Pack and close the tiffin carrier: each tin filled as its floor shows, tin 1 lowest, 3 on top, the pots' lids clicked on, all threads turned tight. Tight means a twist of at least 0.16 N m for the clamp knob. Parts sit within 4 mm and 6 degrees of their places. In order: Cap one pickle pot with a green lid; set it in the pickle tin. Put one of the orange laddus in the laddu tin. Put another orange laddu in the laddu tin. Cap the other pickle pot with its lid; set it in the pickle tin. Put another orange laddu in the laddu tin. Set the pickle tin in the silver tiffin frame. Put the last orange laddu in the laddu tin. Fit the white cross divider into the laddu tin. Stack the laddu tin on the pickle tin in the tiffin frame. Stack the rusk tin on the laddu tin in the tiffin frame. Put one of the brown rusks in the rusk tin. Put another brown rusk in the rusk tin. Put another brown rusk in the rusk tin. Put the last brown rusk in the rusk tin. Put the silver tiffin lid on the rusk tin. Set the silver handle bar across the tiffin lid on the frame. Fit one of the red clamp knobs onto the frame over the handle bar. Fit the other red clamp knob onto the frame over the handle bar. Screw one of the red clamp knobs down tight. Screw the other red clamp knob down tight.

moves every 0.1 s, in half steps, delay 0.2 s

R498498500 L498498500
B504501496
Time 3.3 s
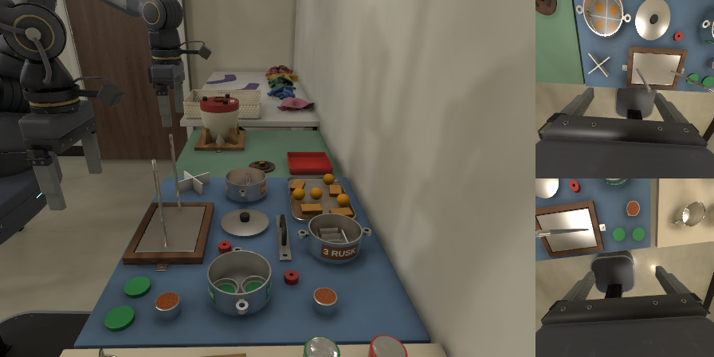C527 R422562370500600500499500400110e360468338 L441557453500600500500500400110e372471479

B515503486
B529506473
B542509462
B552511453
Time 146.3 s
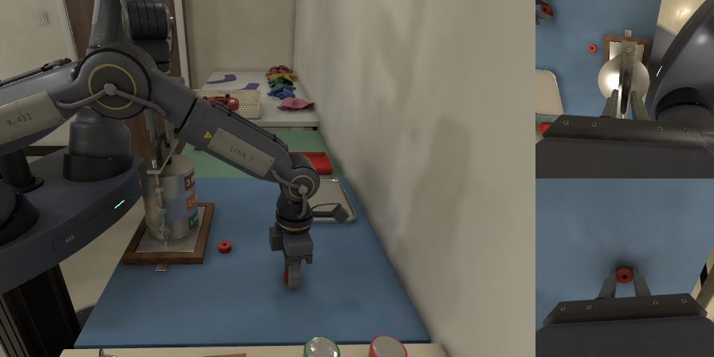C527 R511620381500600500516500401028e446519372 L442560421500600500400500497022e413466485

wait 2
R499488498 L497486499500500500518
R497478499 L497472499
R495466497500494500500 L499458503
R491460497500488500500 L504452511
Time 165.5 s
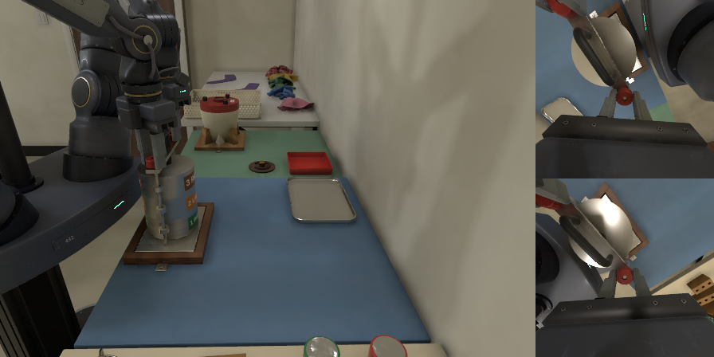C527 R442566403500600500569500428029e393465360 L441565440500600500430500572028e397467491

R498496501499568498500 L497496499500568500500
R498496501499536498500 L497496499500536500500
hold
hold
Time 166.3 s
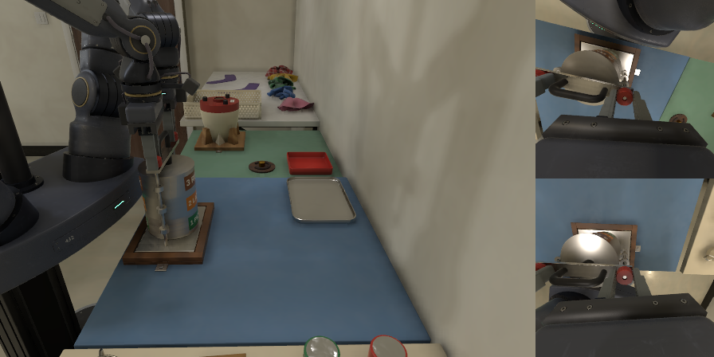C527 R442566402500600500515500401029e390464362 L442565439500600500485500599028e398467491

hold
R497500499500494500500 L497500499500494500500
R497500499500470500500 L496498499500472500500
R497500499500444500500 L496498501500444500500
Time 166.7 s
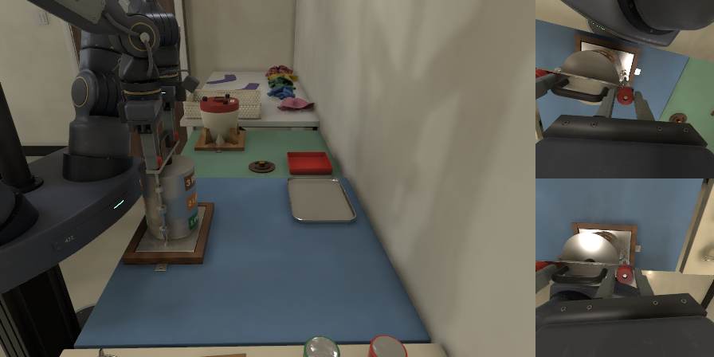C527 R442565403500600500516500401035e390464362 L442565439500600500484500599034e398467491

R497500499500414500500 L498498501500414500500
R497498499500396500500 L499500498500394500500
R499498498500388500500 L497500499500386500500
R499498498500384500500 L497498499500384500500
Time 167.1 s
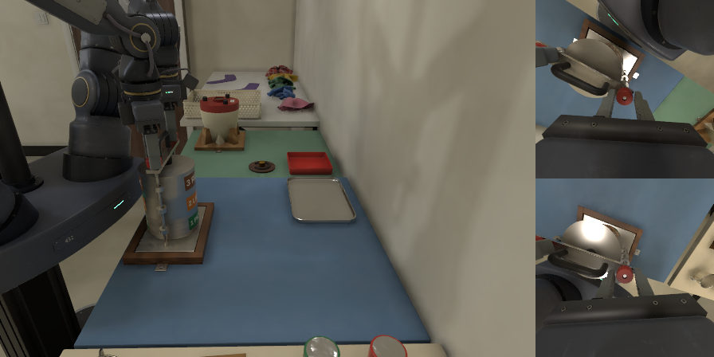C527 R442565403500600500559500420035e393465358 L441565439500600500441500581034e397467490

R497500499499384498500e511506482 L498498501500384500500
R498500501499386498500 L498498501500386500500
R498498501500382500500 L498500501499382498500
R497498499500386500500 L497500499502386499500
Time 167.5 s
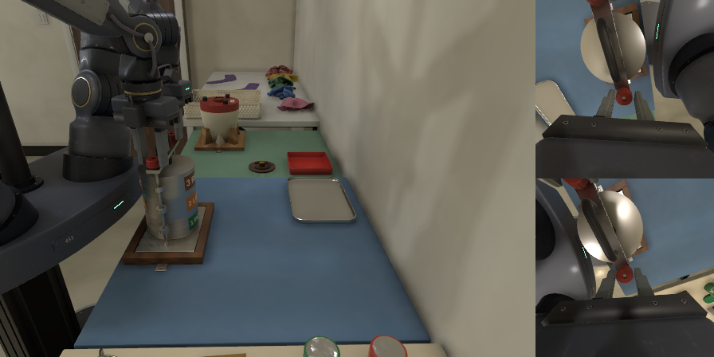C527 R442565402500600500600500492035e396466354 L442565439500600500400500509034e397467490

R497498499500386500500 L497498499500386500500
R497500499500384500500 L497498499500384500500
R498500501500384500500 L498498501500384500500
R498498501500384500500 L498500501500384500500
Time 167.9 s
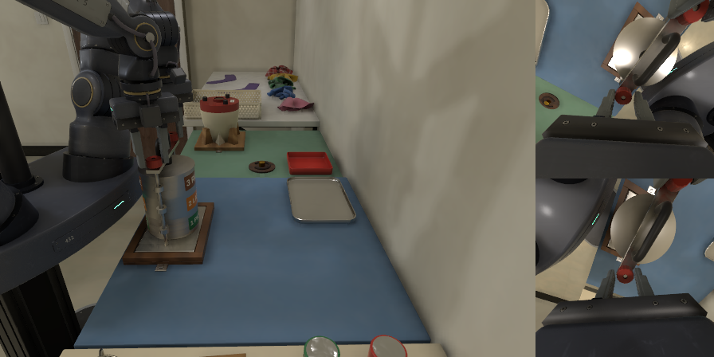C527 R442565402500600500565500576035e400469349 L441565439500600500434500425034e396467489

R498498501500384500500 L497498499499382498500
R497498499500386500500 L497498499499384498500
R497500499500384500500e517512480 L497498499500382500500
R497500499502386499500 L498500501500388500500
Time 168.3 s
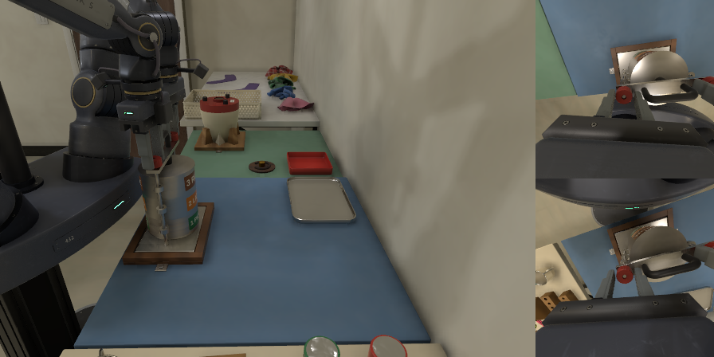C527 R442565403500600500497500600035e404472344 L441565439501600500503500400034e396466489

R498500501500406500500 L498500501500408500500
R497498499499434498500 L497500499500432500500
R498498501500464500500 L497498499500462500500
R497498499500488500500
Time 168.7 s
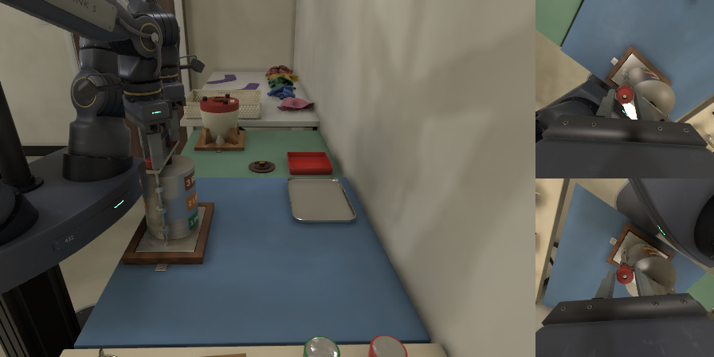C527 R442565403500600500430500572035e407474340 L441565439500600501569500428034e396466488

R498500501
hold
R498498501500500500486 L498498501499500498487
hold
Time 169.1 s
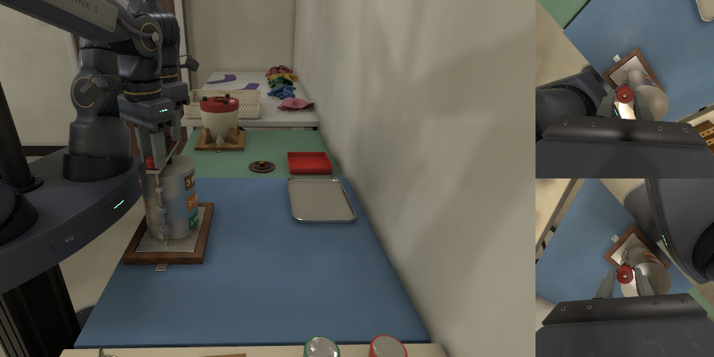C527 R442565402500600500423500564035e408475340 L441565439500600501576501436034e396466488

hold
R497500499 L497500499
hold
hold
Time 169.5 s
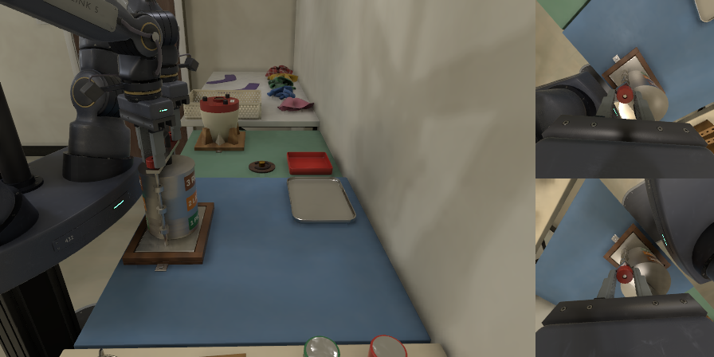C527 R442565403500600500423500564029e408475340 L442565439501600500577500436029e395466488

R497500499500502500492 L497500499500502500492
hold
R497500499500500500500
hold
hold
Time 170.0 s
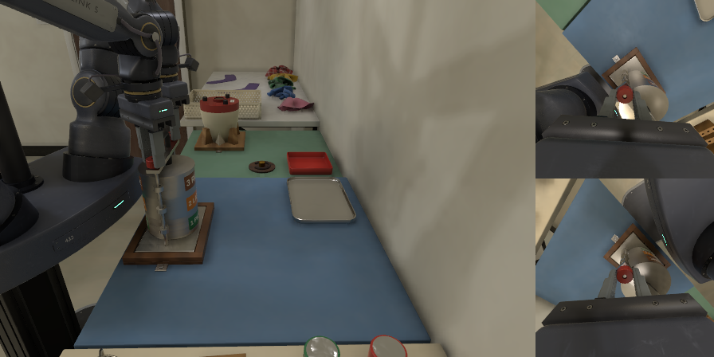C527 R442565403500600500424500565029e407475340 L442565439501600501576500435029e395466488

R497502499500528500500 L498502501499526503500
R497504499500560500500 L496504501499558503500
R497504499500588500500 L498504501500588500500
R497504499500604500500 L498504501500604500500
R497504499500616500500 L498504501500616500500
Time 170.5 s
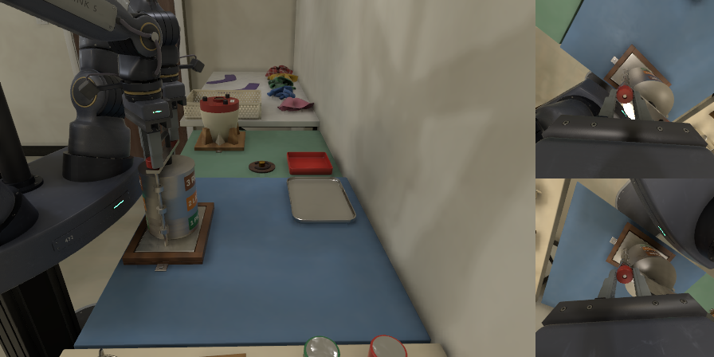C527 R442565403500600500452500588029e406473342 L441565439500600500548500412029e396466489

R497504499500616500500 L497504499500616500500
R497504499500618500500 L497504499500618500500
R497504499502618499500 L497504499500616500500
R497504499502618499500 L499504496500618500500
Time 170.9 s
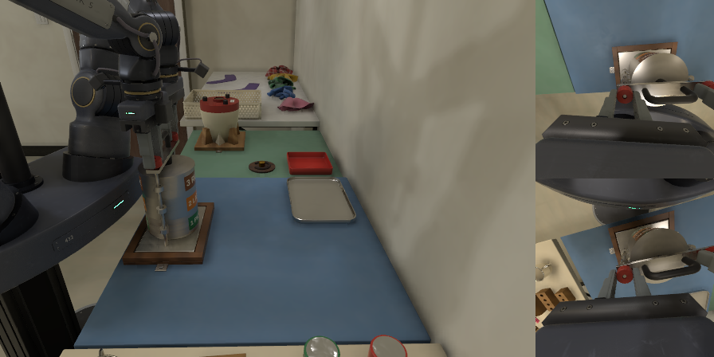C527 R442565403500600500533500594029e401470347 L441565440500600500467500406029e396466489

R497504499500616500500 L497504497500616500500
R497504499500618500500 L497504497498618501500
R497504499500616500500 L496504495498618501500
R497504499500616500500 L496504495500616500500
